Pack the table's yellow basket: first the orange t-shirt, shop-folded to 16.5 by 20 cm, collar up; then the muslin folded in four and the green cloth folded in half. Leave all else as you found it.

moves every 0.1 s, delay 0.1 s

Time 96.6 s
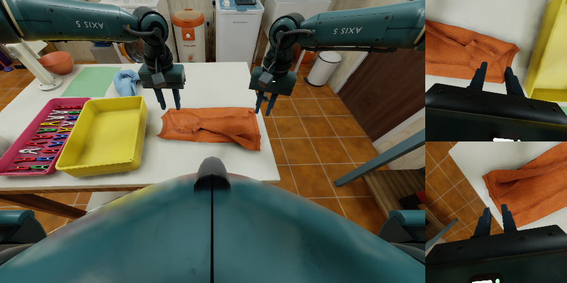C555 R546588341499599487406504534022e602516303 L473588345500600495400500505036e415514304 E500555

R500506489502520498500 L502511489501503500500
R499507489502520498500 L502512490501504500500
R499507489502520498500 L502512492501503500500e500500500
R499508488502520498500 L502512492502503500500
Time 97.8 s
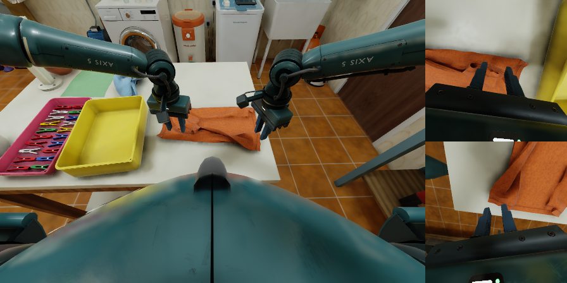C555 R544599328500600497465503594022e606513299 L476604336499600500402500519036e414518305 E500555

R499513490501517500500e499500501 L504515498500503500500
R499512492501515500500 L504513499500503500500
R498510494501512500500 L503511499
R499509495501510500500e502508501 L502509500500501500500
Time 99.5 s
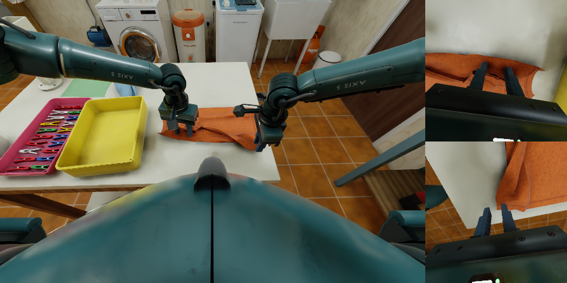C555 R544607322500600501498499600022e606518300 L481613339499600500403499524036e420524309 E500555

L510500517
L510500517
L511500517
L511500518501500499500
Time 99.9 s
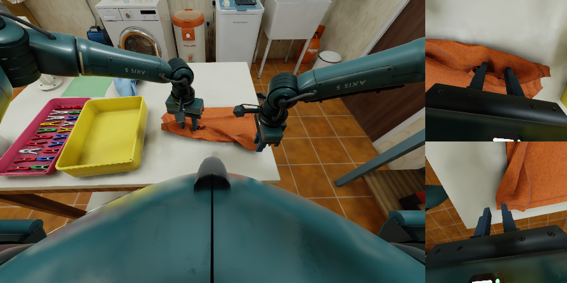C555 R544607322500600501498499600022e606518300 L485613346499600500403499524036e426527311 E500555

L511500519
L511501519
L511501520
L511501519
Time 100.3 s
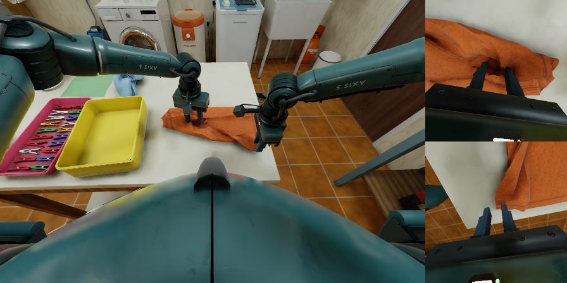C555 R544607322500600501498499600022e606518300 L490613354500600500403500524036e432529313 E500555

L509501516
L507501512
L505500508
L502500504
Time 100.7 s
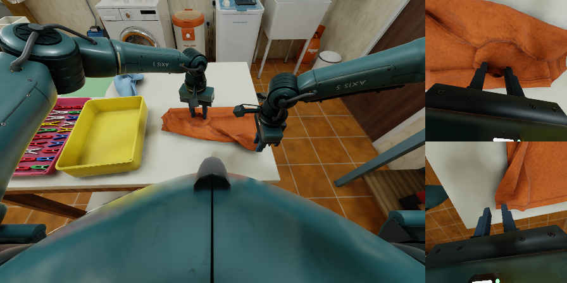C555 R544607322500600501498499600022e606518300 L494614360500600500403500524036e439532314 E500555

hold
hold
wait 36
L500499500
L500498500
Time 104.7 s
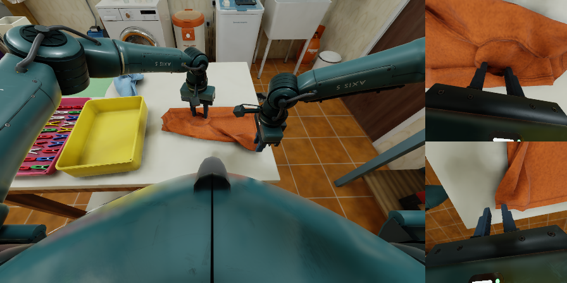C555 R544607322500600501498499600022e606518300 L494614361500600500403500524036e440533315 E500555

L500495501e501495500
L500493501e501493500
L500491501500499500500
L499491500
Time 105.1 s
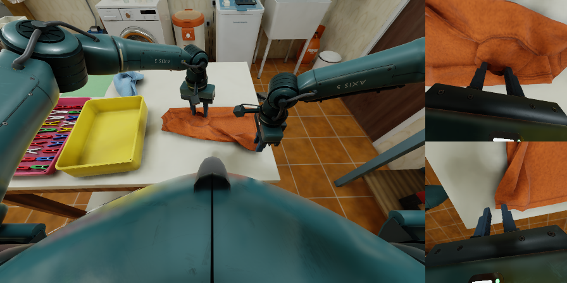C555 R544607322500600501498499600022e606518300 L494612362500600500403500524036e440531315 E500555

L498490500499498500500
L497490501499498500500
L493491502500496500500
L487492502500495500500
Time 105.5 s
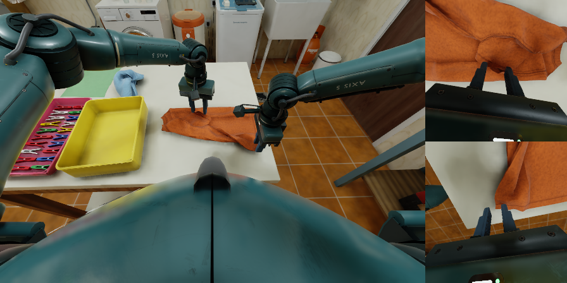C555 R544608322500600501498499600022e606518300 L494608362500600500402500521036e440529314 E500555

L479493502500494500500
L473494502500494500500
L470496502500493500500
L471497501500493500500
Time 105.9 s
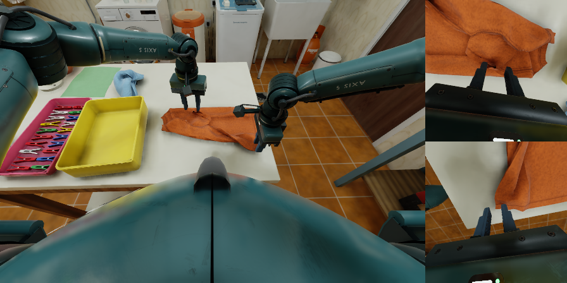C555 R544608322500600501498499600022e606518300 L486605363500600500401500513036e433527313 E500555

L476501499500494500500
L482505498500495500500
L487513496500495500500
L490518496500496500500
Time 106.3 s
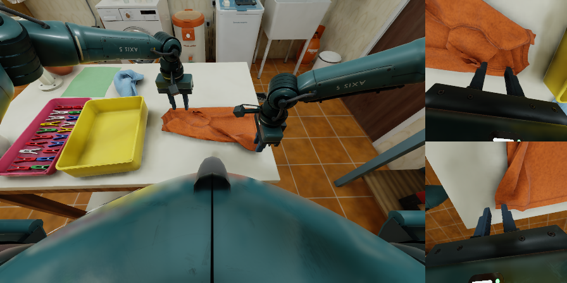C555 R544608322500600501498499600022e606518300 L476605363500600500400500505036e425526311 E500555

L491517496499497500500
L493512496500497500500
L495507493
L497504489e493496497
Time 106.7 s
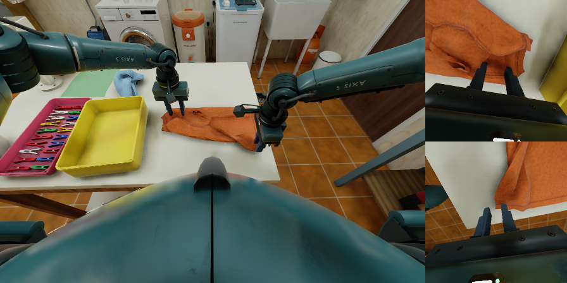C555 R544608322500600501498499600022e606518300 L472611361500600500400500499036e422529310 E500555

L499502487e494493497
L499502485
L499501485
L498501485
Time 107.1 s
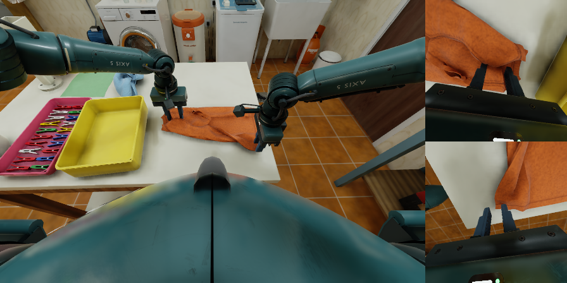C555 R544607322500600501498499600022e606518300 L471612356500600500400500499036e419526309 E500555

L498502486
L498502487
L498501488499500500500
L498501488
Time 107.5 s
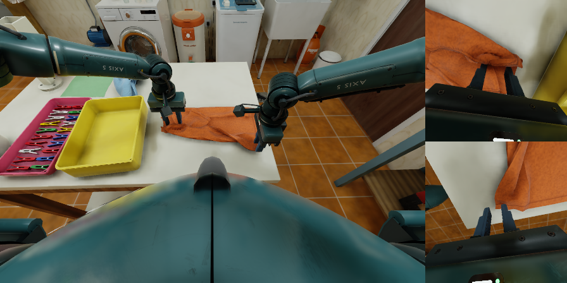C555 R544607322500600501498499600022e606518300 L470613350500600500400500499036e416525307 E500555

L498501490
L498501491
L498500493
L499500494
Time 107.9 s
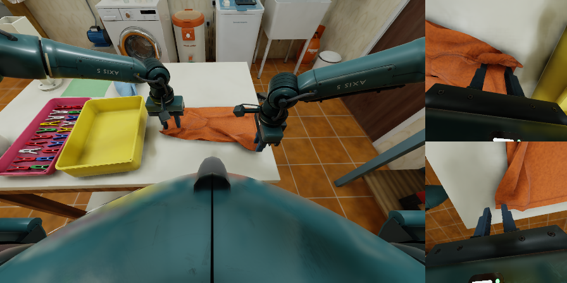C555 R544607322500600501498499600022e606518300 L469613346500600500400500499036e413525306 E500555

L499500496
L499500497
hold
hold
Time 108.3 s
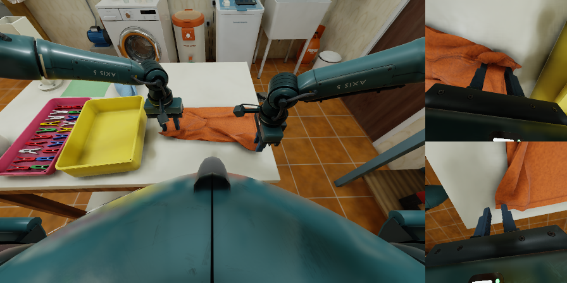C555 R544607322500600501498499600022e606518300 L469613344501600500400501499036e412524305 E500555

hold
L500501499
L499501497
L498502495500500501500
L497501495
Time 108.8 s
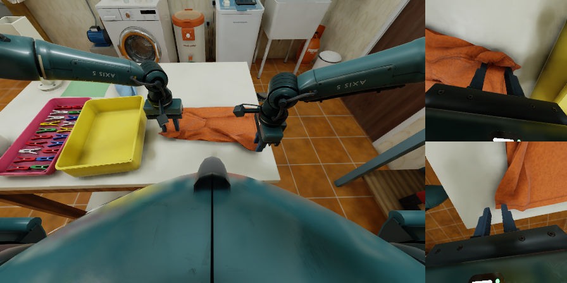C555 R544607322500600501498499600022e606518300 L468614343500600500400500499036e412524305 E500555

L497501494500499500500
L496501494500499500500
L496502493
L496501494
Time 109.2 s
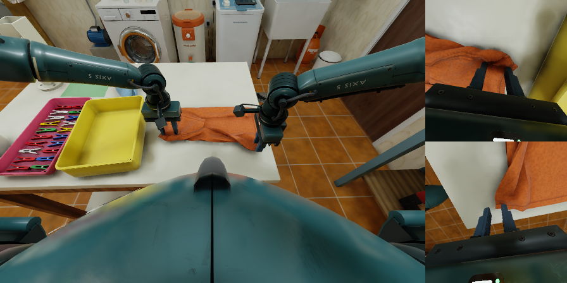C555 R544607322500600501498499600022e606518300 L467614340500600500400500498036e410524304 E500555

L497501493
L496501493
L497501494
L498500497
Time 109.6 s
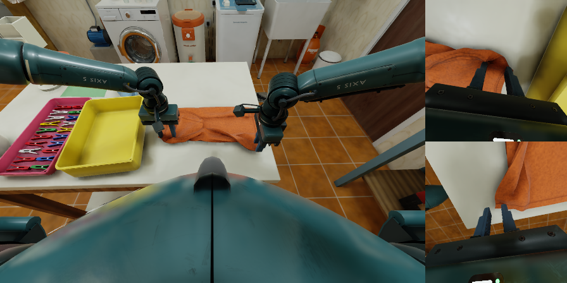C555 R544607322500600501498499600022e606518300 L465615337500600500400500498036e408524303 E500555

L499500499
hold
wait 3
L500497500
R500501500 L500494500
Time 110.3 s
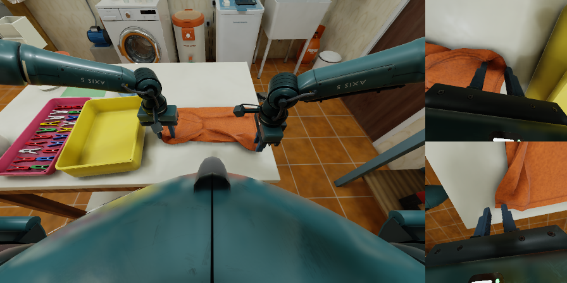C555 R544607322500600501498499600022e606518300 L465615337500600500400500498036e407524303 E500555

R500502501 L501489500
R500502501499500499500 L501486500
R500502501 L501484500
R500503501 L502485501
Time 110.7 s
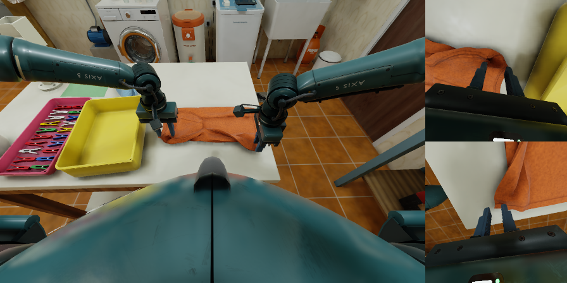C555 R544608323500600500498500600022e606518300 L465611337500600500400500498036e407522302 E500555

R500504501 L506489504
R500504502 L512493508e511496506
R500504502 L524496515e524496513
R500504502 L533497520501500500500
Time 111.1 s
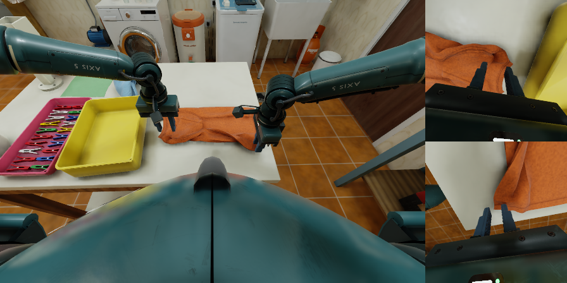C555 R544609323501600500498500600022e605519301 L468606339500600500400500498036e409520303 E500555

R500504501 L534499519
R500504501 L528501515
R500504501 L521505511
R500504501 L515509509
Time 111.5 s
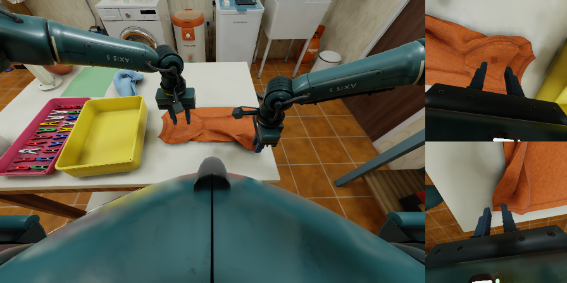C555 R544611324501600500498500600022e605520302 L481605346500600500400500498036e421521309 E500555

R500504500 L511512506
R500504500 L507513504
L504511502
R500502500 L501508501
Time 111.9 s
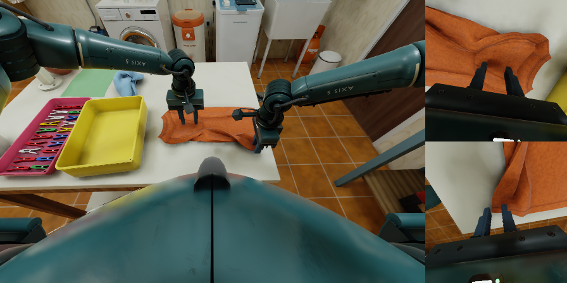C555 R544612324501600500498500600022e605521302 L486609348500600500400500498036e427524311 E500555

L500504500
L500502500
hold
hold
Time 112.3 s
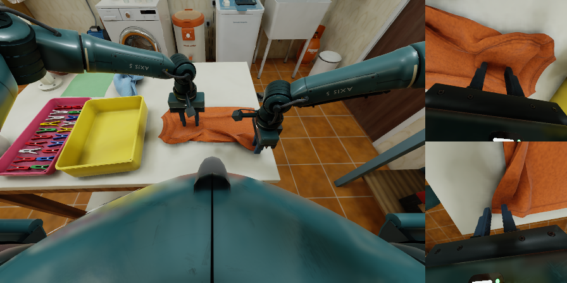C555 R544613324501600500498500600022e605521302 L486612349500600501400500498036e428526312 E500555

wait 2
R500502500 L500501500
R500503500 L500502500
R500503500 L500502500
R500502500 L500502500
R500503500
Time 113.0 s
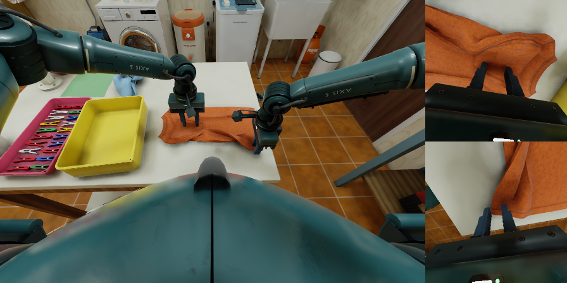C555 R544614324501600500498500600022e604522302 L486612349500600500400500498036e428526312 E500555

R500503500 L500502500
R500503500 L500502500
R500502500 L500502500
R500502500 L500502500
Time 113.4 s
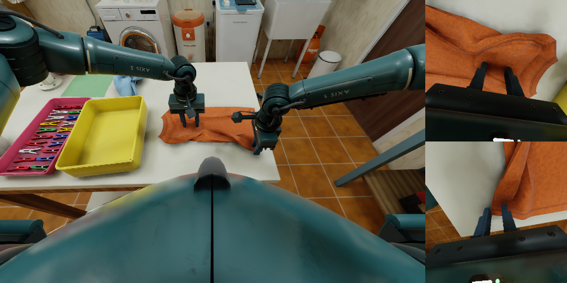C555 R544615324501600500498500600022e604523303 L486613349500600500400500498036e428526312 E500555

R500503500 L500503500
L500503500
hold
hold
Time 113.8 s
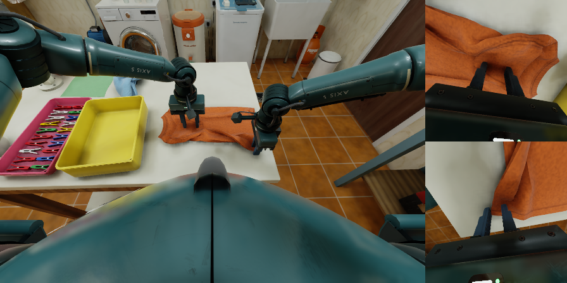C555 R544615324501600500498500600022e604523303 L486614349500600501400500498036e428527312 E500555

hold
R500502500499500500490 L500501500
R500502500499500500490 L500502500
R500502500500500501490 L500503500
R500502499500500501493 L500503500
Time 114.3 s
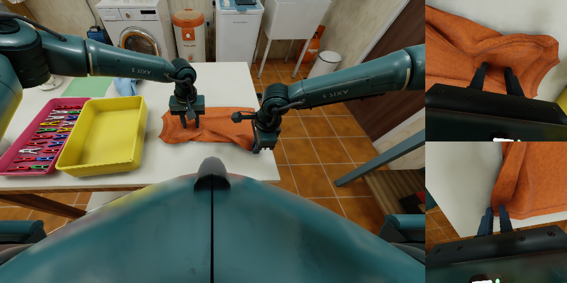C555 R544615324501600500498500600012e604523303 L486615349500600501400500498036e428527312 E500555

R501503499499500500494 L500503500
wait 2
R500502499 L500502500
hold
R500503499500500500495 L500503500
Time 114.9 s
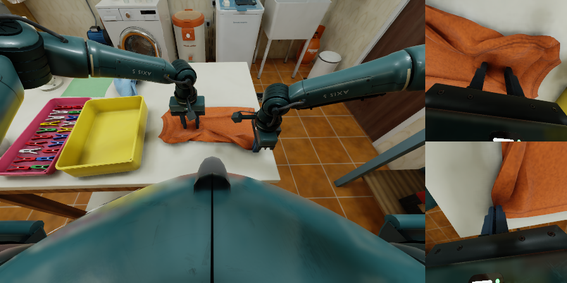C555 R544615325500600500498500600003e604523303 L486616349500600501400500498036e428528312 E500555

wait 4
R500502499
L500503500
hold
R500503499
hold
hold
hold
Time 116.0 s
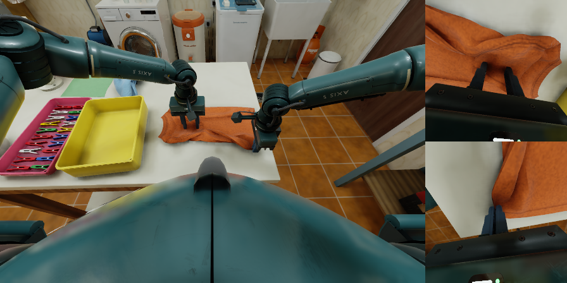C555 R544615325501600500498500600002e604523303 L486616349500600501400500498036e428528312 E500555

hold
R501502498
R502502497
R502501496
R503500495
R503498495
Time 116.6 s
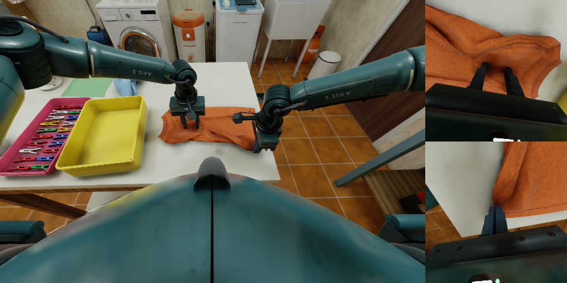C555 R544615323500600500498500600002e605523302 L486616349500600501400500498036e428528312 E500555

R504495496499500500500
R504492500497500500500
R504489503496500500500
R503487507494500500500
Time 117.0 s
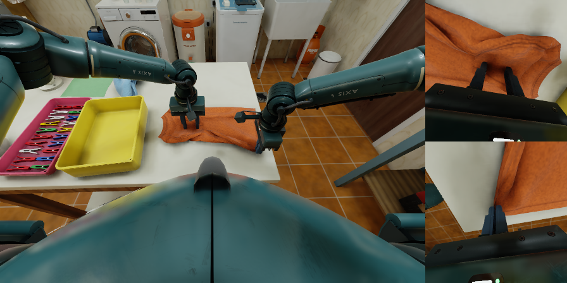C555 R546613322500600497498503600002e607522301 L486616349500600501400500498036e428528312 E500555

R502486509493500500500
R502488511492500500500
R502490512492500500500
R501493513491500500500
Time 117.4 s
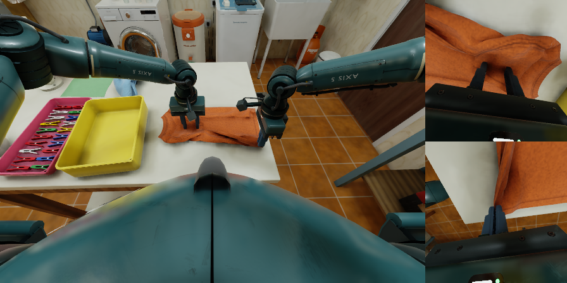C555 R547607326500599487498513599002e606521301 L486616349500600501400500498036e428528312 E500555

R501495515490500500500
R501497516489500499500
R501499516489500499500
R500502515489500500500
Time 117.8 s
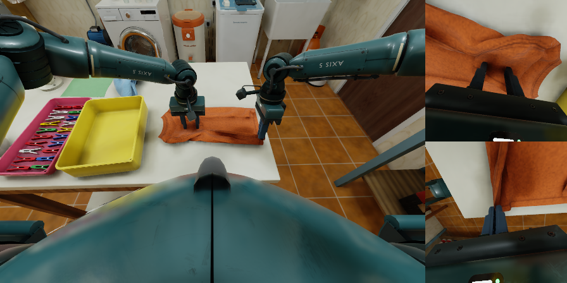C555 R547605332501596473499527596002e602523304 L486616349500600501400500498036e428528312 E500555

R500505515489500500500
R500507514489500500500
R500509514490500500500
R500510513490500500500
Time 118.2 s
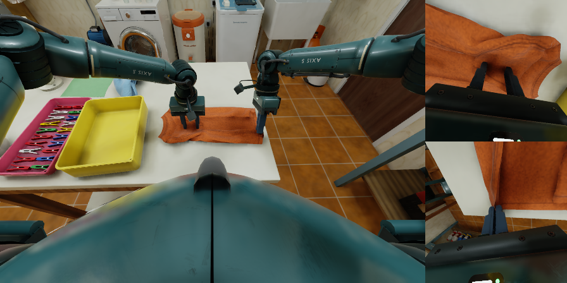C555 R547607338500591458499542591002e594528309 L486616349500600501400500498036e428528312 E500555

R500510512491500499500
R500510510493500499500
R500510508494500500500
R501509506495500500500
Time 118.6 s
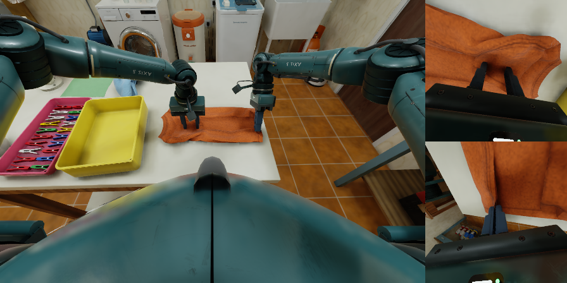C555 R547610343501585447499553585002e584536312 L486616349500600501400500498036e428528312 E500555

R500507504496500500500
R500505503497500500500
hold
R500502501499500500500
